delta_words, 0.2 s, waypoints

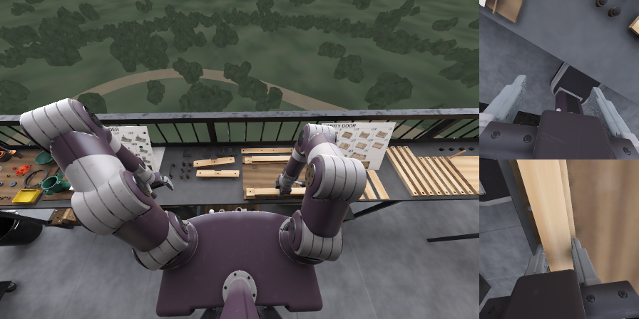R 231 864 330, 0 100 -1, -2 1 100, 36. L -371 708 273, 0 100 0, 93 0 37, 94. Base. Camera 902, 0 85 53, 100 0 0

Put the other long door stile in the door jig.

R down 3 near 2 tipaway 0 close 10 L right 0 tipaway 0 B500500500
